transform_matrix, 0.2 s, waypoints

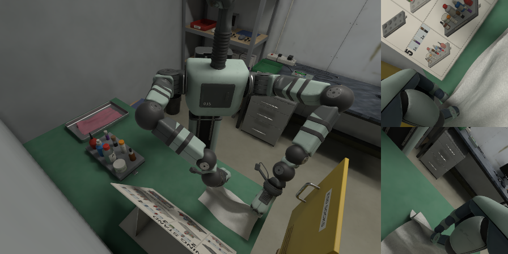R 402 10 85, 0 0 -100, -72 69 0, 0, tips 13 32 104, 14 44 104, 5 38 52, -9 36 47. L 519 132 81, 0 0 -100, -72 69 0, 0, tips 13 -31 103, 14 -43 104, 5 -38 53, -8 -36 47. Base. Camera 817 -149 801, -73 5 -68, 2 100 4
right matrix: -0.692 -0.722 0.001 0.402 -0.722 0.692 -0.004 0.010 0.002 -0.003 -1.000 0.085; gripper: 0.000; thumb: 0.013 0.032 0.104; index: 0.014 0.044 0.104; middle: 0.005 0.038 0.052; ring: -0.009 0.036 0.047
left matrix: -0.693 -0.721 0.002 0.519 -0.721 0.693 0.003 0.132 -0.003 0.001 -1.000 0.081; gripper: 0.000; thumb: 0.013 -0.031 0.103; index: 0.014 -0.043 0.104; middle: 0.005 -0.038 0.053; ring: -0.008 -0.036 0.047
base: 0.000 0.000 0.000

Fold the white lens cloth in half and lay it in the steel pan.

right matrix: -0.692 -0.722 0.000 0.401 -0.722 0.692 -0.004 0.010 0.003 -0.003 -1.000 0.126; thumb: 0.014 0.041 0.100; index: 0.015 0.037 0.102; middle: 0.005 0.037 0.053
left matrix: -0.693 -0.721 0.003 0.519 -0.721 0.693 0.003 0.132 -0.004 0.000 -1.000 0.124; thumb: 0.014 -0.039 0.101; index: 0.016 -0.036 0.101; middle: 0.005 -0.037 0.053; ring: -0.008 -0.035 0.048
